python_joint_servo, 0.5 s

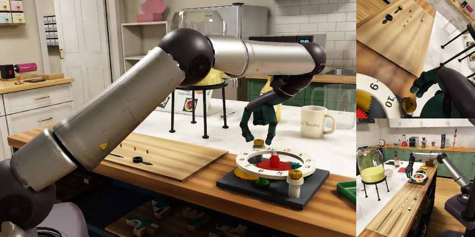R joints -7 56 20 40 19 94 -104, 605 241 77, 1 0 -100, -55 83 0, 37, tips 15 21 125, 24 73 125, 7 73 125, -10 40 66, -21 39 59. Torso joints 613. Base. Camera 187 -543 359, 24 94 -25, 97 -26 -3
arm.servo_j([-0.121, 0.979, 0.351, 0.704, 0.334, 1.643, -1.816])
arm.gripper.move(0.037)
arm.move_thumb(0.015, 0.021, 0.125)
arm.move_index(0.024, 0.073, 0.125)
arm.move_middle(0.007, 0.073, 0.125)
arm.move_ring(-0.010, 0.040, 0.066)
arm.move_little(-0.021, 0.039, 0.059)
torso.move(0.613)
base.move(0.000, 0.000, 0.000)

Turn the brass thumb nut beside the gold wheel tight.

arm.servo_j([-0.194, 1.129, 0.368, 0.419, 0.246, 1.929, -1.998])
arm.move_little(-0.021, 0.040, 0.059)
